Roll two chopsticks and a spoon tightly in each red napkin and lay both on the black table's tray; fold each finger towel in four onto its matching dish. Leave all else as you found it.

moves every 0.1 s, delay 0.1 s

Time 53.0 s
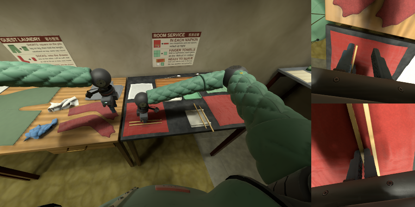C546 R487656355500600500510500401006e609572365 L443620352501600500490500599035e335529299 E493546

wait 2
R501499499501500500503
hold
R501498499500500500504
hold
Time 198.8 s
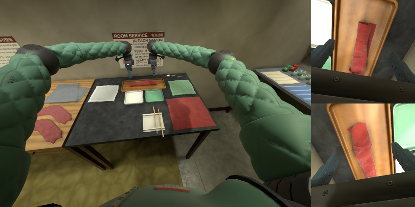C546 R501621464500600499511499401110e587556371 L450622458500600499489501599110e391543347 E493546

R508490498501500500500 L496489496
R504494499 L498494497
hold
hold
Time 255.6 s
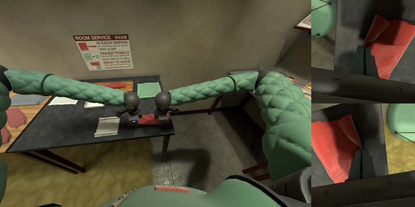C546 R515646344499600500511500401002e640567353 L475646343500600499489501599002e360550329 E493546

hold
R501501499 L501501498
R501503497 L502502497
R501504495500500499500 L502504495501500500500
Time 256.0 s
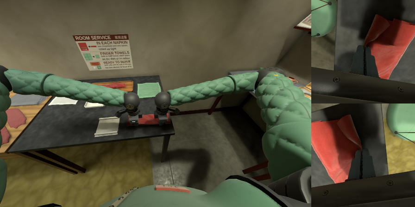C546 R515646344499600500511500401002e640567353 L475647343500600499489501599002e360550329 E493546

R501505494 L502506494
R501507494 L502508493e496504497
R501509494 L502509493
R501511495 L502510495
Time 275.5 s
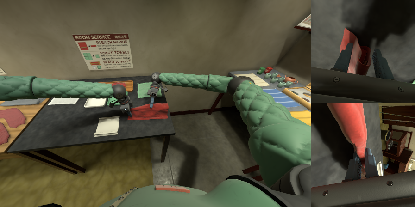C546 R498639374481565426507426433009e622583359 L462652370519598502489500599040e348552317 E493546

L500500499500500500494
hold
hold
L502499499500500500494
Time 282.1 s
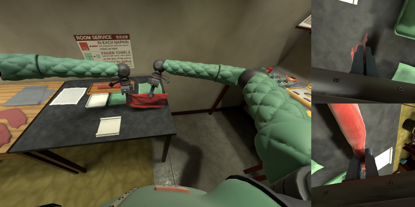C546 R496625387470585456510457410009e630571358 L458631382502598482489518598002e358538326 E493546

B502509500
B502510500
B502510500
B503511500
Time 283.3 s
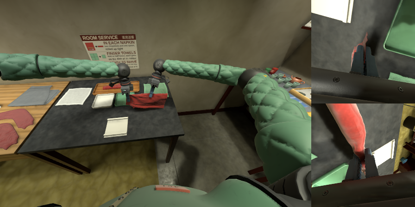C546 R497625387470585456510457410009e630571358 L459631382502598482489518598002e359538326 E493546

B502508500
B501507500
B501506500
B501504500
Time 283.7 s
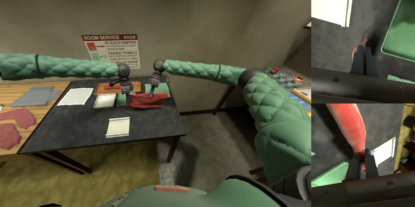C546 R497625387470585456510457410009e630571358 L459631382502598482489518598002e359538326 E493546

B501503500
hold
hold
B500501501
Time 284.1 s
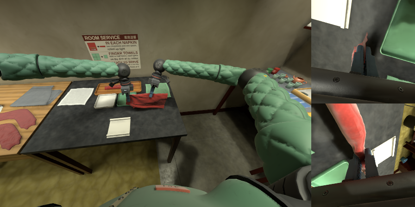C546 R497625387470585456510457410009e630571358 L459631382502598482489518598002e358538326 E493546

B501502500
B501503500
B501504500
B501506500
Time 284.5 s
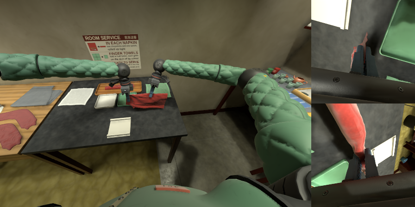C546 R496625387470585456510457410009e630571358 L458631382502598482489518598002e358538326 E493546

B501507500
B502508500
B502509500
B502509500
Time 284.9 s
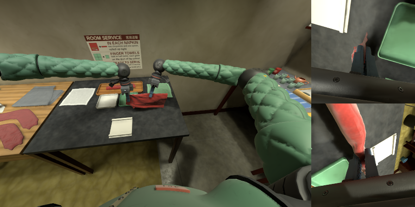C546 R496625387470585457510457410009e630571358 L458631382502598482489518598002e358538326 E493546

B502510500
B502510500
B502511500
B502511501
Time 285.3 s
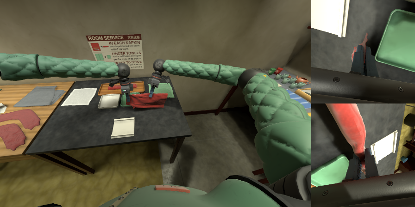C546 R497625387470585456510457410009e630571358 L458631382502598482489518598002e359538326 E493546

B503511501
B503511500
B502510500
B502510500
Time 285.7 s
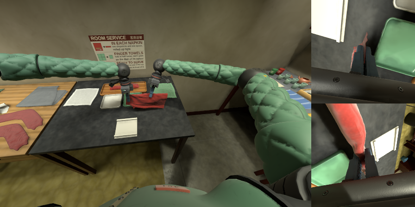C546 R497625387470585456510457410009e630571358 L458631382502598482489518598002e359538326 E493546

B502509500
B502509500
B502507500
B502507500
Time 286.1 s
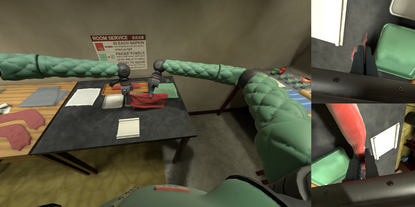C546 R497625387470585456510457410009e630571358 L458631382502598482489518598002e359538326 E493546

B501505500
B500504500
hold
B501501500
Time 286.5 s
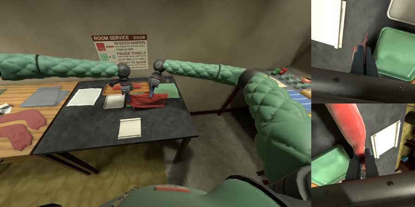C546 R497625387470585456510457410009e630571358 L459631382502598482489518598002e358538326 E493546

hold
R500500500 B500501500
B500503500
B501505500
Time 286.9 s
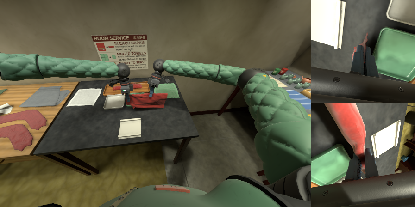C546 R496625387470585456510457410009e629571358 L458631382502598482489518598002e358539326 E493546

B502506500
B502507500
B502509500
B502510500
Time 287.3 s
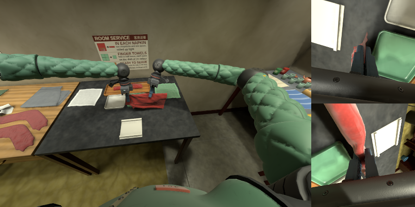C546 R495625387470585456510457410009e627571358 L457631382502598482489518598002e356538325 E493546

B502511500
B502511500
B502511500
B502511501
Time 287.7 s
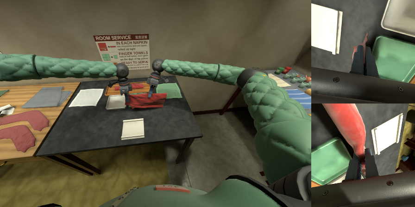C546 R494625386470585456510457410009e626570357 L456631380502598482489518598002e355538323 E493546

B502510501
B502509500
B502507500
B502505500
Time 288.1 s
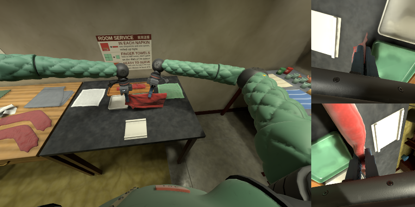C546 R494625386470585456510457410009e627570357 L456631380502598482489518598002e355538323 E493546

B501504500
hold
hold
hold
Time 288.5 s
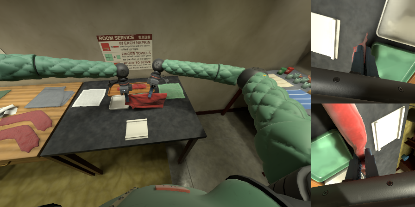C546 R494625386470585456510457410009e626570357 L456631380502598482489518598002e354538323 E493546

hold
hold
hold
hold
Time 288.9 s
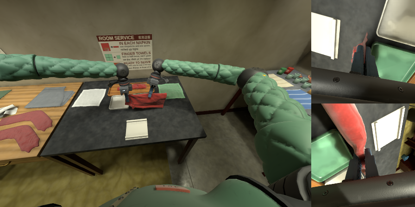C546 R494625386470585456510457410009e626570357 L456631380502598482489518598002e354538323 E493546

hold
hold
hold
hold
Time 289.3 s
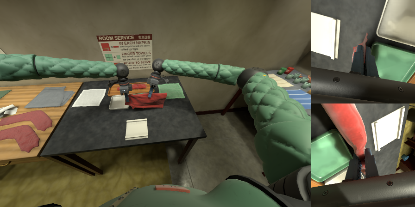C546 R494625386470585456510457410009e626570357 L456631380502598482489518598002e354538323 E493546

hold
hold
hold
hold
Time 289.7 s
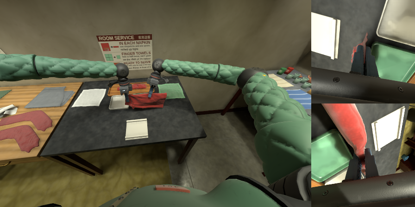C546 R494625386470585456510457410009e626570357 L456631380502598482489518598002e354538323 E493546

hold
hold
hold
hold
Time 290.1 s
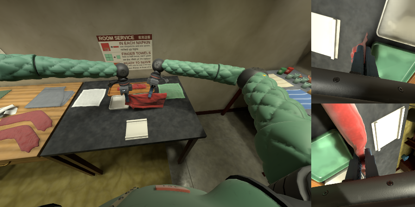C546 R494625386470585456510457410009e626570357 L456631380502598482489518598002e354538323 E493546

hold
hold
hold
hold
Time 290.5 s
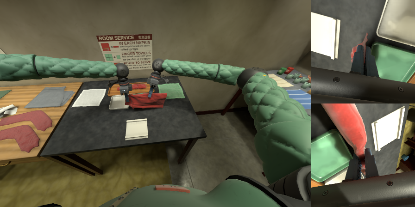C546 R494625386470585456510457410009e626570357 L456631380502598482489518598002e354538323 E493546

hold
hold
hold
hold
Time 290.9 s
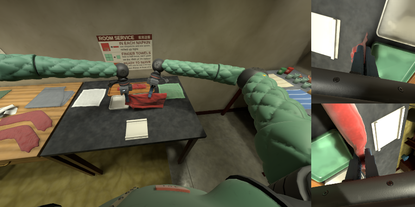C546 R494625386470585456510457410009e626570357 L456631380502598482489518598002e354538323 E493546

hold
hold
hold
hold
